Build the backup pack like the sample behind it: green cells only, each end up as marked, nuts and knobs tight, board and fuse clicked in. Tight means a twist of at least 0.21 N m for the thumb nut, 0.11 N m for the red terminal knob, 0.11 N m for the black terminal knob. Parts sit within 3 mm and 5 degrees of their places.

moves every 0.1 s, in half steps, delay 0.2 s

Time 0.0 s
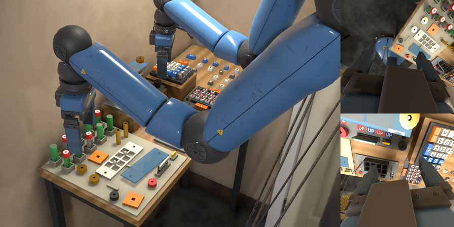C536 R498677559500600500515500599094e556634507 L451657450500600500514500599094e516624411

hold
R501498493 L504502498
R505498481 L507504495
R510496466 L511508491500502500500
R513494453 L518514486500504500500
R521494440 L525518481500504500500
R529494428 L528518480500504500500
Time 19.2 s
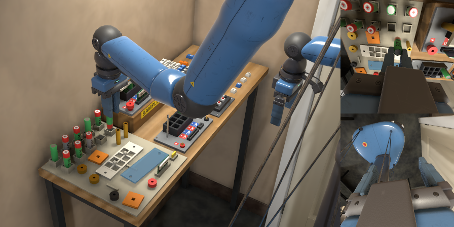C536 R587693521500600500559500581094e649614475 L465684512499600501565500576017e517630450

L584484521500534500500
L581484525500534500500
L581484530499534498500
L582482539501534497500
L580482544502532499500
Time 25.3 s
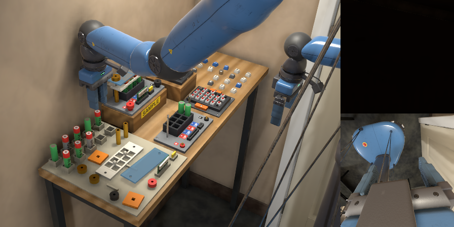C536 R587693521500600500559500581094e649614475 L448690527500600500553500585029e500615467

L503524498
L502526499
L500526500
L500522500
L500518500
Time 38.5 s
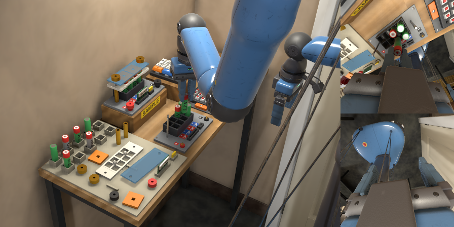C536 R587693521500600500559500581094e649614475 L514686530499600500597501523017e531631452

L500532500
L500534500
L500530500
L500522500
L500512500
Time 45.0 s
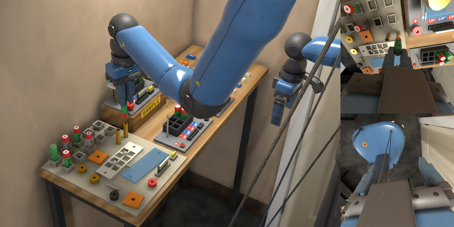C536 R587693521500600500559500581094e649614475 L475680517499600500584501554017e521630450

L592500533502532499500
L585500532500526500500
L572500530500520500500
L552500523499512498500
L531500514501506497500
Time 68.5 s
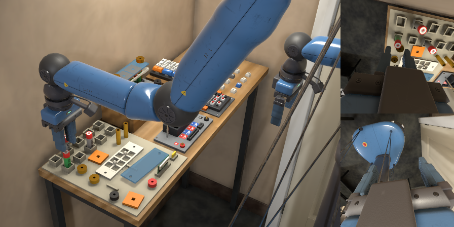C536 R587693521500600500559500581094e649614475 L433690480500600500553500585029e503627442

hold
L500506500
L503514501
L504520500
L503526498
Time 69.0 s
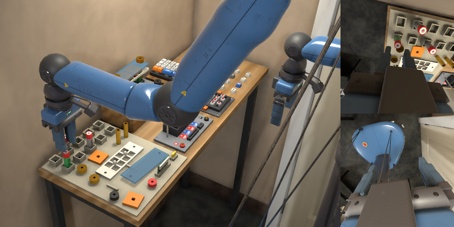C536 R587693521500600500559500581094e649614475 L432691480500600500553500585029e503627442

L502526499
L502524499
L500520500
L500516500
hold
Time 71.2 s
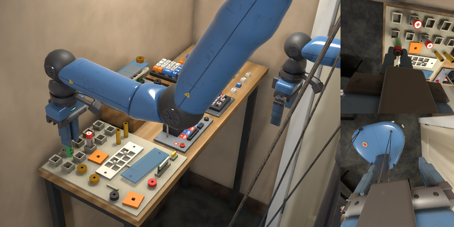C536 R587693521500600500559500581094e649614475 L439686483499600500560500580017e509630441

L589484548500528500500
L587486547502530499500
L586484546501530497500
L588484546499530498500
L588484549500530500500
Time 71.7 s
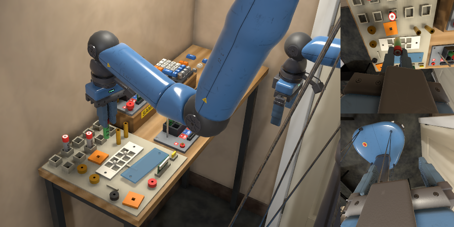C536 R587693521500600500559500581094e649614475 L464681496500600500579500562017e521633441

L587484547502530499500
L587484547502530499500
L588484546500528500500
L588484546500524500500
L584488547501520497500
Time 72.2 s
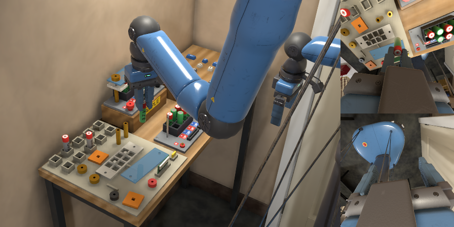C536 R587693521500600500559500581094e649614475 L486677508499600500592501539017e527634441

L570504538501514497500
L551522529500508500500
L528528516500504500500
L507526505
L499514498
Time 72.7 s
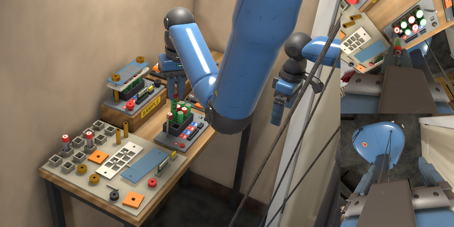C536 R587693521500600500559500581094e649614475 L506677519499600500597501523017e531634444

L499504498
hold
hold
L500508500
L500520500502500499500
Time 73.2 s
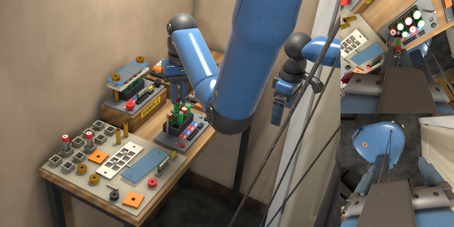C536 R587693521500600500559500581094e649614475 L507680520500600500597500522017e531634444

L500534500
L500544500
L500542500
L500534500
L500532500
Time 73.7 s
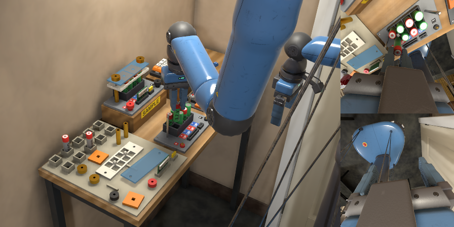C536 R587693521500600500559500581094e649614475 L507689520500600501597500522017e531634443

L500534500
L500530500
L499522498
L500510500
hold
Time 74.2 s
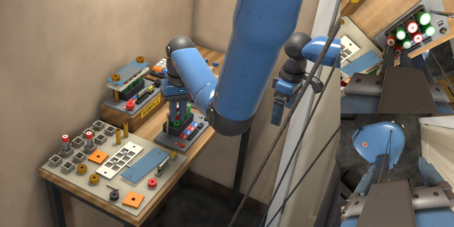C536 R587693521500600500559500581094e649614475 L507698520500600501597500522017e531634443

L500500500
hold
L500500500499500498510
L500500500499500498506
hold
hold
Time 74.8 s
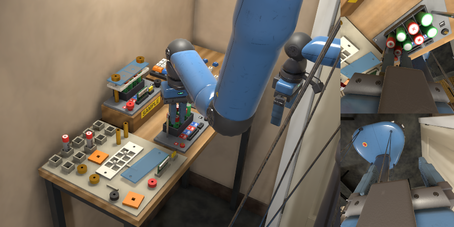C536 R587693521500600500559500581094e649614475 L507698520501600501597499522017e531634444

hold
L497490499
L497476499
L492458498500502500500
L483446498500504500500
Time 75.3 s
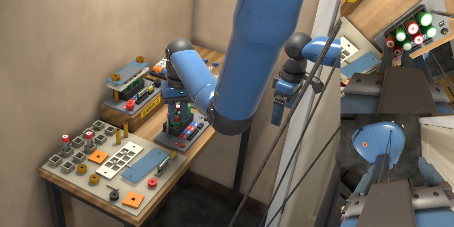C536 R587693521500600500559500581094e649614475 L507697520501600501597499522023e531634443

L455452498500508500500
L420462497499510503503
L407484495499512503500
L403498495498514501500
L403500495498514501500
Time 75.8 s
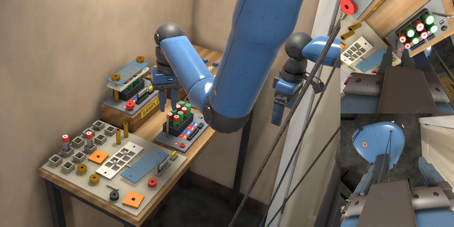C536 R587693521500600500559500581094e649614475 L498686519501600501599499517023e528633445

L410504496499512503500
L427518498501508502500
L448530497
L470532496
L487524498
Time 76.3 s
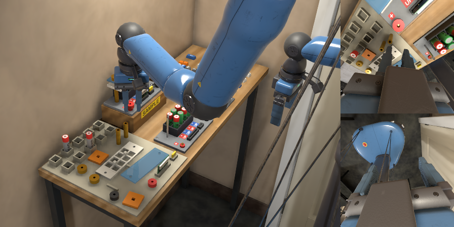C536 R587693521500600500559500581094e649614475 L471689518500600500600500506025e516629453

L497514499
hold
hold
hold
L503506501
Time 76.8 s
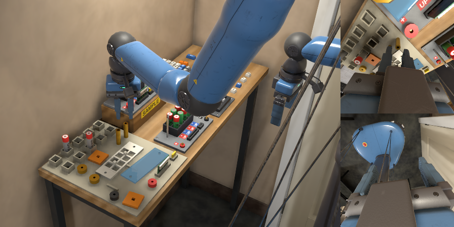C536 R587693521500600500559500581094e649614475 L468693518500600500600500506025e516628453

L503516501
L500524500
L500528500
L500528500
L502526499
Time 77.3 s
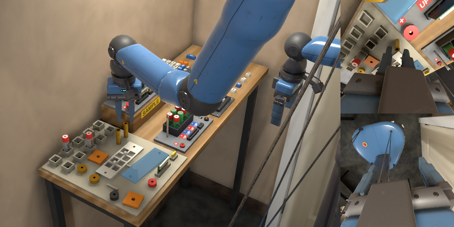C536 R587693521500600500559500581094e649614475 L469697518500600500600500506025e516628454

L502522499
L500518500
hold
L500502500
L500500500500500500485
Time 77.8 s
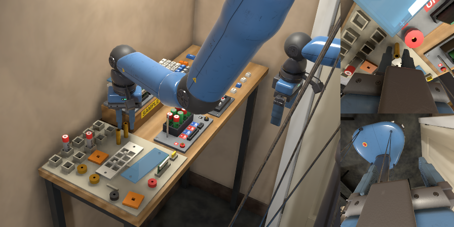C536 R587693521500600500559500581094e649614475 L469704518500600500600500506025e515628454

hold
hold
hold
hold
hold
hold
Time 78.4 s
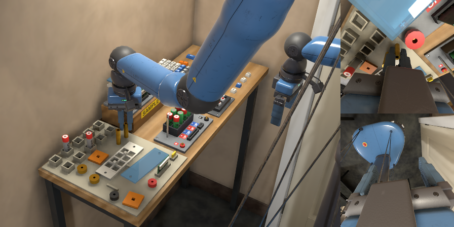C536 R587693521500600500559500581094e649614475 L469704518500600500600500506013e515628454

hold
L500486500
L504472502500502500500
L517460509500506500500
L534450520500512500500
L555450531500520500500
L573456539500528500500
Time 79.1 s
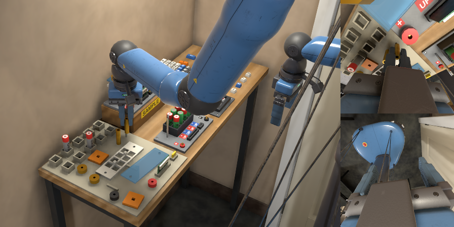C536 R587693521500600500559500581094e649614475 L471699519500600500600500504013e516628454

L580462544499532498500
L579464545499534498500
L576466544500536500500
L578466543500536500500
L579466542500534500500
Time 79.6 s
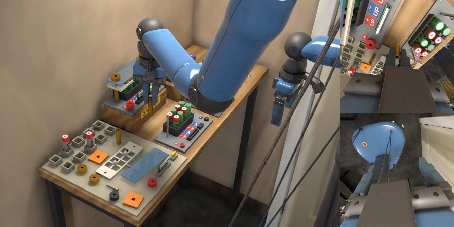C536 R587693521500600500559500581094e649614475 L492686530500600500597500474013e524629457

L580466544500530500500
L575472543499522498500
L564482535501514497500
L543496524
L524506514500502500500
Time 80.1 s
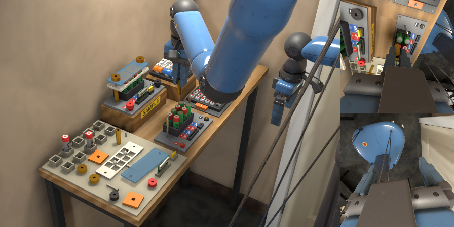C536 R587693521500600500559500581094e649614475 L513677542500600500586500449013e530626465

L510506506
hold
hold
hold
hold
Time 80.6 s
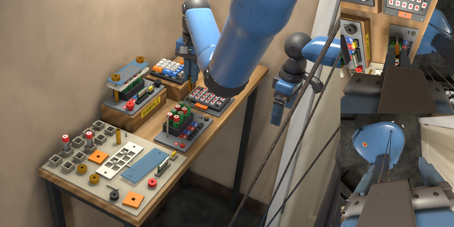C536 R587693521500600500559500581094e649614475 L518678545500600500585500447013e531625466

L500508500502500499500
L500518500503500498500
L500522500
L500520500
L500522500
L500530500
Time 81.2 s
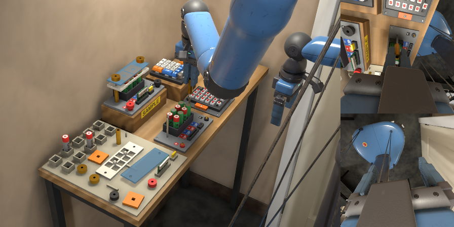C536 R587693521500600500559500581094e649614475 L518681545501600501585500447013e531626465

L500546500
L500558500
L500562500
L500558500
L500544500
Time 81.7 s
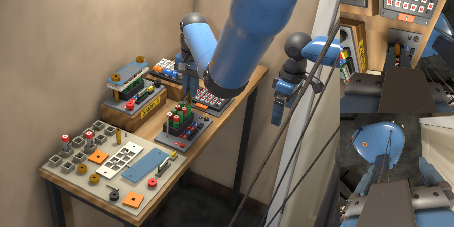C536 R587693521500600500559500581094e649614475 L518694545501600501585500447013e530625466

L500528500
L502512499
hold
hold
hold
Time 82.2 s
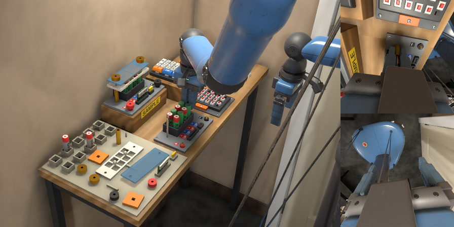C536 R587693521500600500559500581094e649614475 L518703545501600501585500447012e530624468

L499500498500500500506
hold
hold
L500500500
hold
hold
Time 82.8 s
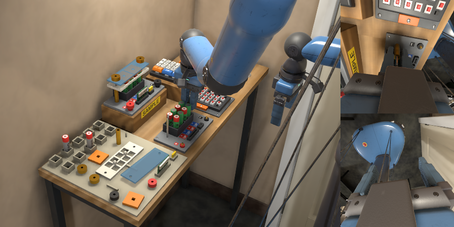C536 R587693521500600500559500581094e649614475 L518703545501600501585500447018e530624468

L500498500
L500488500
L500474500
L499454498
L495440496500498500506
L479440480500492500500
L463452459499484498500
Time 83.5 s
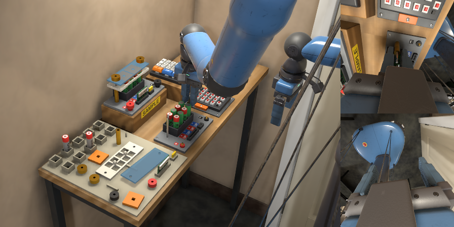C536 R587693521500600500559500581094e649614475 L518695545501600502585500447018e530626465

L447476443499476498500
L436496435498468501500
L432504437498466501500
L433504444497466499500
L435504450497466499500
